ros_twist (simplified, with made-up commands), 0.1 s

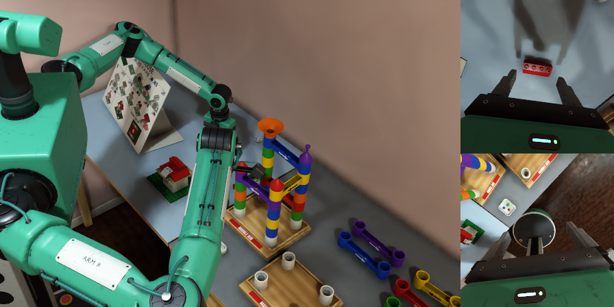R 484 -130 368, 0 0 -100, 0 -100 0, 110. L 531 505 56, 0 -1 -100, 79 -61 0, 80. Base. Camera 436 -921 1234, 7 75 -65, 100 -8 2

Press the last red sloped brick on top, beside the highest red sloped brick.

right_twist: {linear: {x: 0.000, y: 0.000, z: 0.000}, angular: {x: 0.00, y: 0.00, z: 0.00}}
right_gripper: {position: 0.110}
left_twist: {linear: {x: 0.000, y: 0.009, z: -0.076}, angular: {x: 0.00, y: 0.00, z: 0.00}}
left_gripper: {position: 0.080}
cmd_vel: {linear: {x: 0.000, y: 0.000}, angular: {z: 0.00}}
